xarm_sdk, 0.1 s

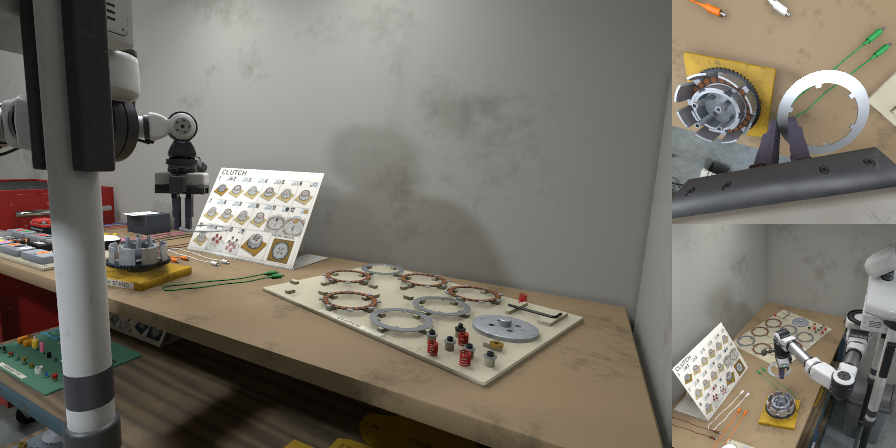R 566 148 141, 0 -1 -100, 46 -89 1, 13. Base. Camera -174 -592 299, 90 42 -14, 43 -90 4
arm.set_servo_cartesian([566.4, 147.6, 141.2, 179.6, 0.3, 27.4])
arm.set_gripper_position(104)
base.move(0.0, 0.0, 0.0)

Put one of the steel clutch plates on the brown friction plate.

arm.set_servo_cartesian([547.4, 198.9, 141.2, 180.1, 0.1, 29.4])
arm.set_gripper_position(52)
base.move(0.1, 0.0, 0.0)
